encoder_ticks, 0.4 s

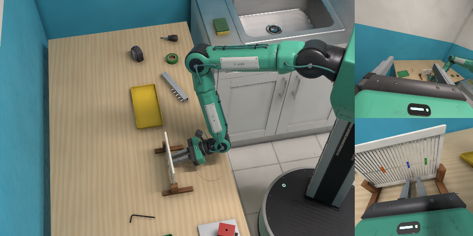R joints 23 75 -96 100 -22 -84 -26, 320 -658 43, 51 -78 -35, -84 -55 0, 16. L joints 53 25 -23 110 -84 61 -17, 580 35 624, 18 -98 -7, -98 -19 7, 110. Torso joints 801. Camera 1245 -203 1655, -55 -26 -79, -41 91 -2
2309,2903,952,3188,1800,1092,1752,16,2654,2336,1781,3299,1090,2737,1859,110,801

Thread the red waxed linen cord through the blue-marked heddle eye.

2308,2900,954,3173,1794,1096,1760,16,2654,2336,1781,3299,1090,2737,1859,110,801
